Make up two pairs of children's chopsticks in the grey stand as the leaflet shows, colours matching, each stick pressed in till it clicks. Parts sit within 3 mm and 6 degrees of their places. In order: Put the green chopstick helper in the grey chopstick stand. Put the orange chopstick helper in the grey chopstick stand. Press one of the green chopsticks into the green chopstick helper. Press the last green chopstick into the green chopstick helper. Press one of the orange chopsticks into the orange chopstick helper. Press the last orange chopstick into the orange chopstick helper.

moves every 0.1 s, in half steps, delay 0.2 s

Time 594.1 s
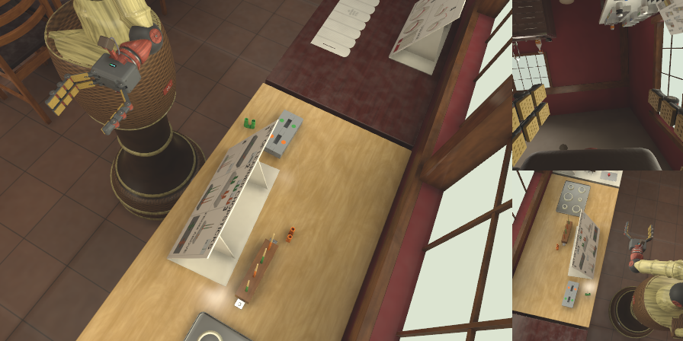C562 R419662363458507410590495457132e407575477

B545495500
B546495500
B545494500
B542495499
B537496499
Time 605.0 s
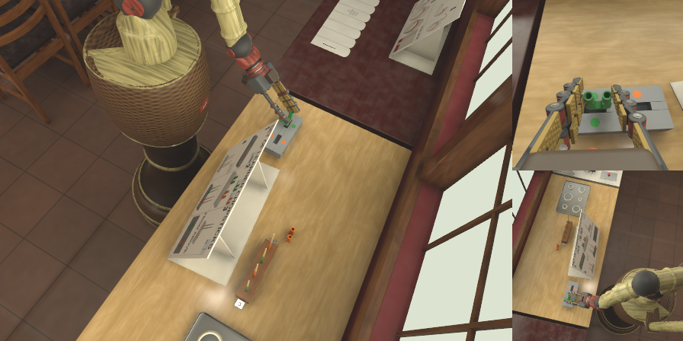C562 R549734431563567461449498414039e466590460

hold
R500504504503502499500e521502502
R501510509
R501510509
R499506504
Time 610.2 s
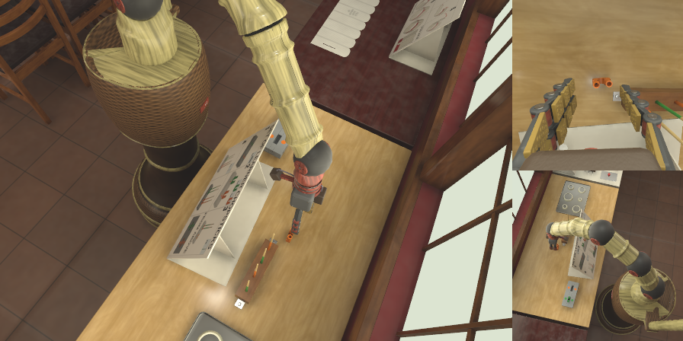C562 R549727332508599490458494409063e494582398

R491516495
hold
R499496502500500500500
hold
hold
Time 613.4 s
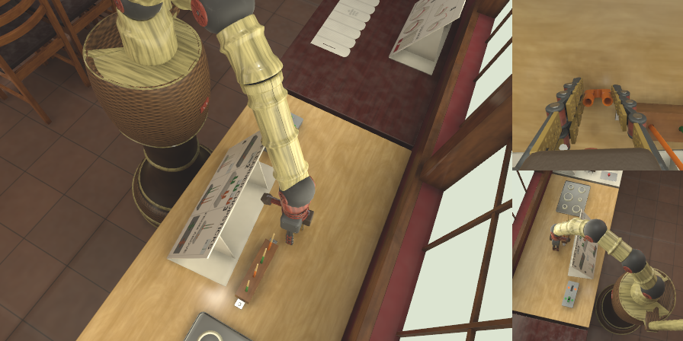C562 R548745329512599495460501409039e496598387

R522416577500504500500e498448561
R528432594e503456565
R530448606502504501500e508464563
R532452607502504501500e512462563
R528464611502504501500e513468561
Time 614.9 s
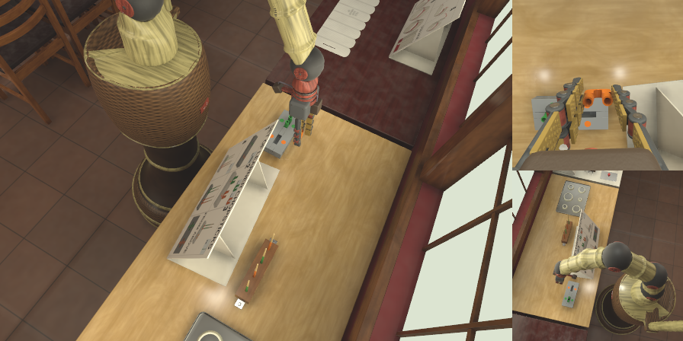C562 R553720401512599493452499412039e491565433

R452562542502502501500
R470558523
R485546511
R494524504
R496506500
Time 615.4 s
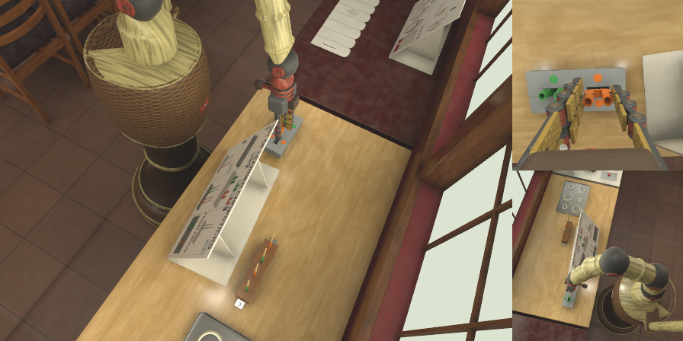C562 R542735414511599493450500414039e495568436

hold
hold
hold
hold
hold
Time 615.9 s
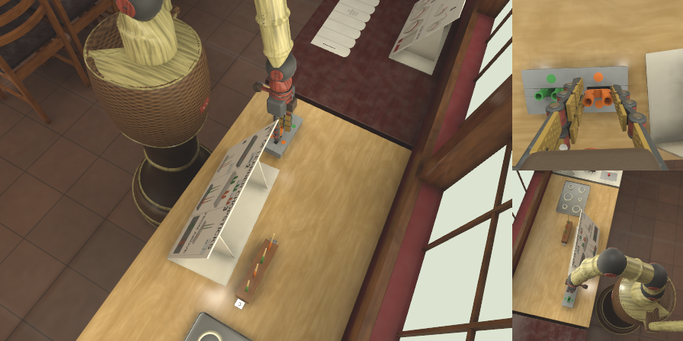C562 R541737414512599493450500413039e497570435

R497498497
R498498495
hold
hold
hold
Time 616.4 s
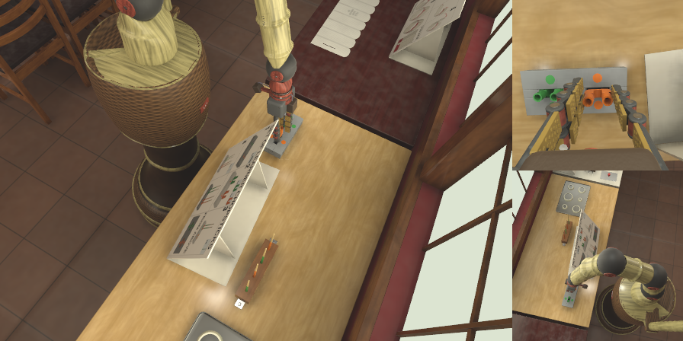C562 R541737413512599493450500413039e497570435

R497504501500502500500
R495512502
R495514502
R498510499
R498508499
R496508499
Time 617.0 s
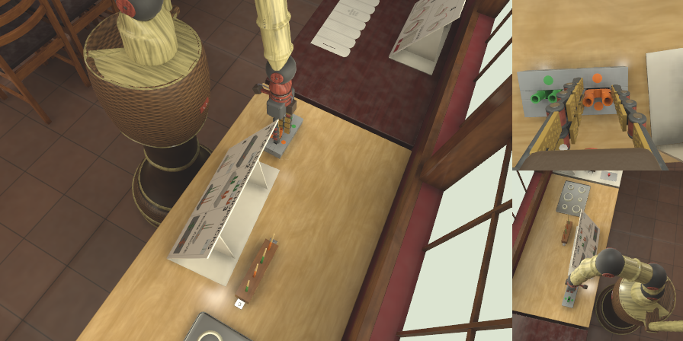C562 R541739414511599493449500414039e498572434

hold
R498500499
hold
hold
hold
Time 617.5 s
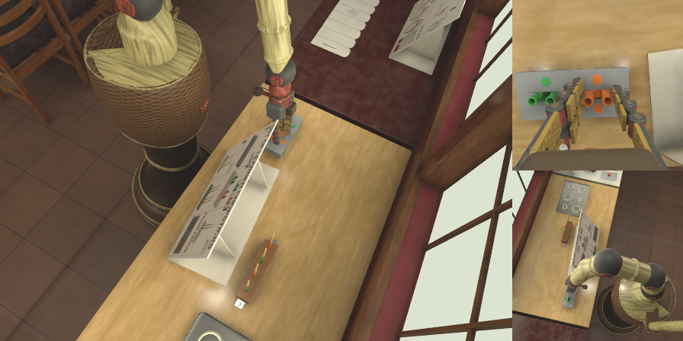C562 R541741414511599493449500414039e499574433

hold
R496496500
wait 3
R498506499
R498512499499500497500
R498516499
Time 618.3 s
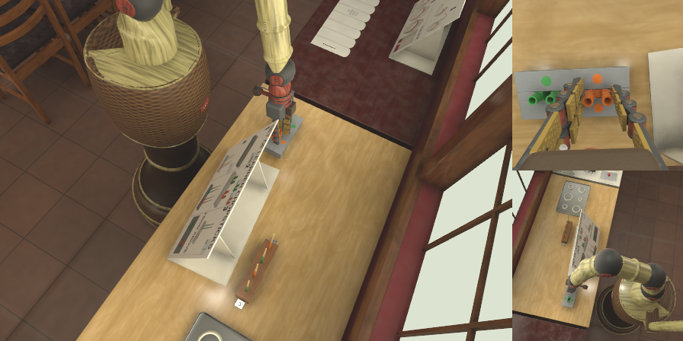C562 R541741414511599493449500414039e499573434

R498510499499500497512
R496504500500500500500
hold
hold
hold
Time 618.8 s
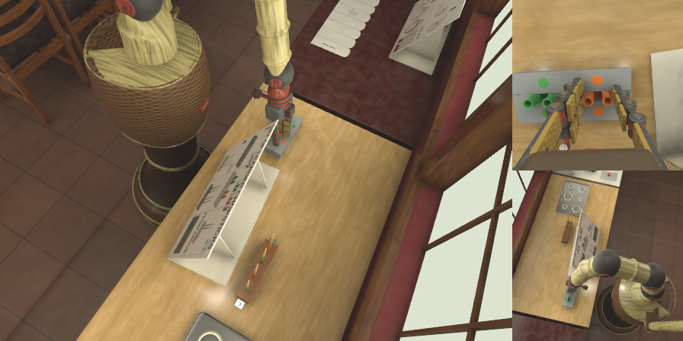C562 R541744414513599493449500414039e501576433

hold
hold
hold
hold
R498498499
hold
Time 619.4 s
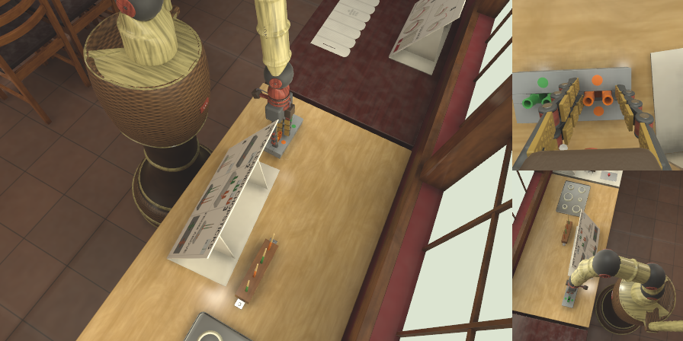C562 R541744414512599493449500414051e501576433

hold
R496476500
R493452502500502500472
R497422497499508497500
R502408490497516497500
R523404468496524494500
R537416448496530494500
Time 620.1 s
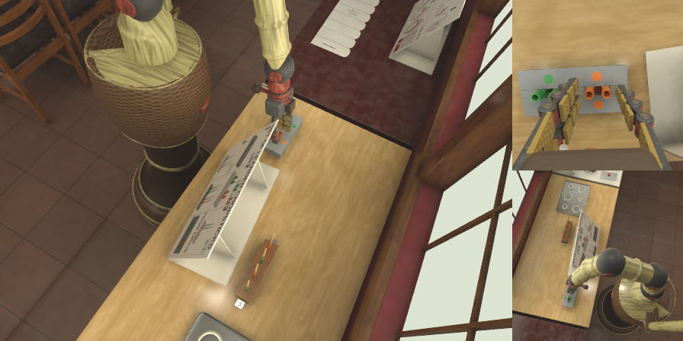C562 R540737414512599492447500415052e495570435

R551436428494534493500
R556454416492538493500
R549470412492538493500
R541478409492538493500
R531484409490538494500
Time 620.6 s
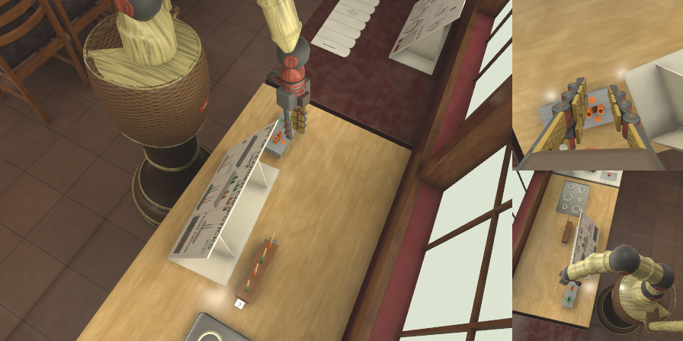C562 R550718400515598484427500431025e487563437

R522488408490538494500
R512492408490538494500
R504490407488538493500
R493490407487538495500
R483488410488538498500
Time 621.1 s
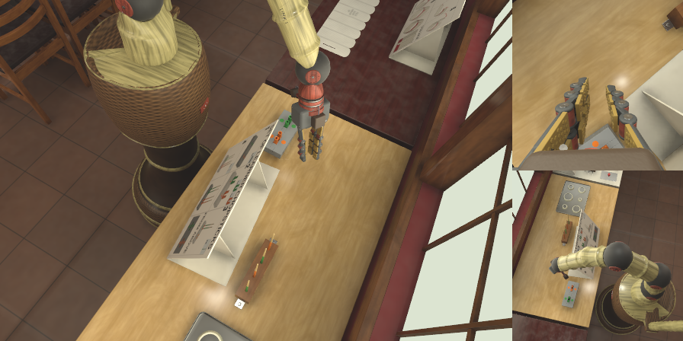C562 R558715380513596473410500456024e490568431

R476488412488538498500
R469486413487538499500
R460484414487538499500
R454482414487538499500
R447482415487538501500
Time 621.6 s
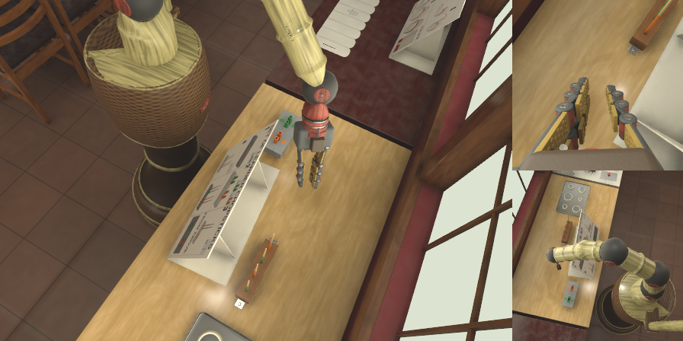C562 R554713355503592461400499491024e491573424

R440484415487538501500
R435486413489538502500
R433492412489536502500
R437502418490532503500
R446514428492526503500
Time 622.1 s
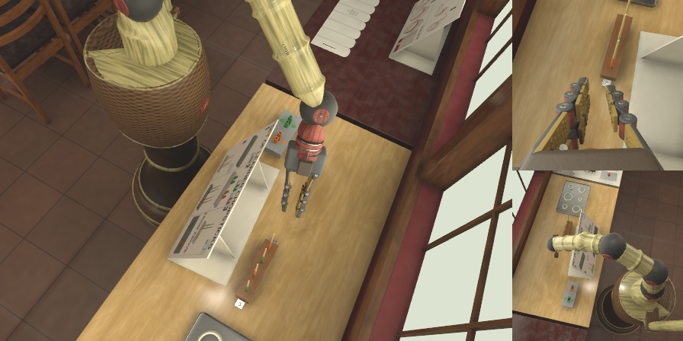C562 R541709333488588453403499523024e489577417

R462518447494518504500
R477518465495510502500
R488510487
R494502498497502501500
hold
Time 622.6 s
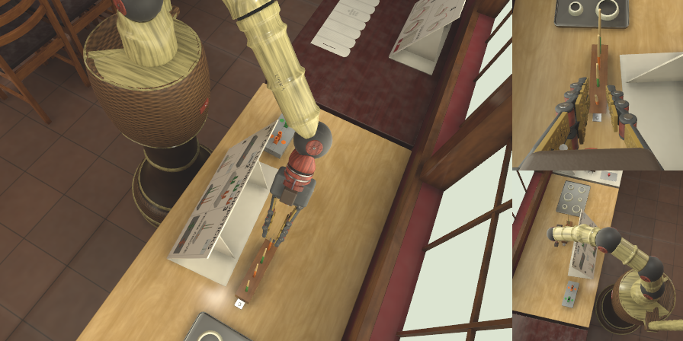C562 R529713317476585452410499543024e489584408

R499498504
hold
hold
hold
R498496506
R500496506
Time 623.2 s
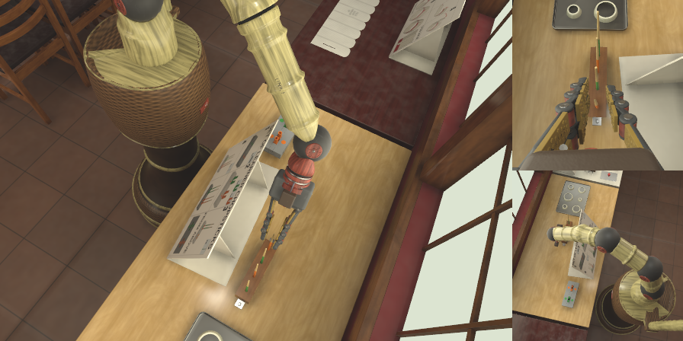C562 R529713316476584452410499543024e490585407

hold
Re509498493
hold
hold
R491508486498500499500
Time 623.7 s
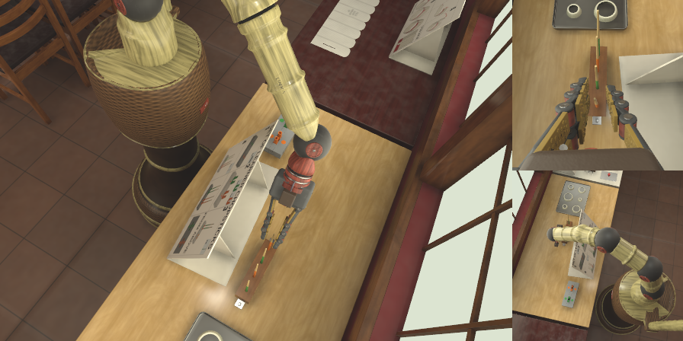C562 R529714317476584452410499543024e490585407

R484522470
R480534462498500499500
R481534465498500499491
R485526473
R489516483498498499476
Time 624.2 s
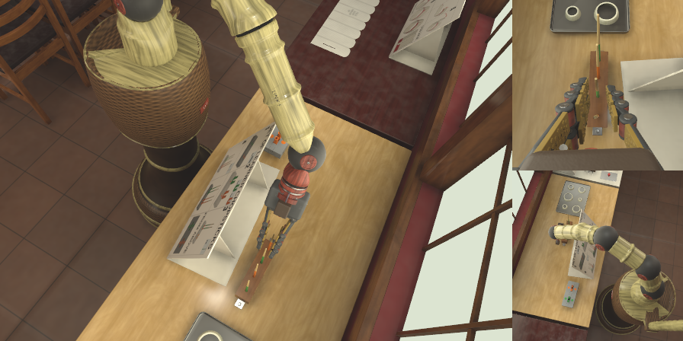C562 R526719311476584451410499544024e490588403

R495504492
R496500499500500500500
hold
hold
hold
